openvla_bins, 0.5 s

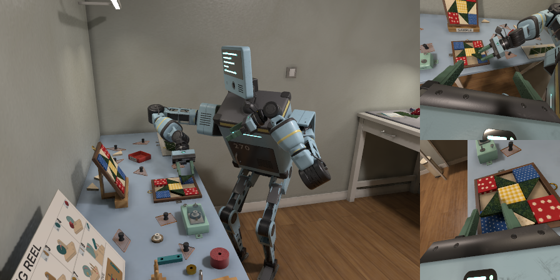R -112 157 1406, 19 79 -59, -98 8 -20, 50. L 92 -28 1332, -82 45 34, 20 -33 92, 110. Base. Camera 637, 0 -95 -31

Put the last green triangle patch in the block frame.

131 132 125 128 127 127 103 128 128 128 128 128 128 255 128 128 128
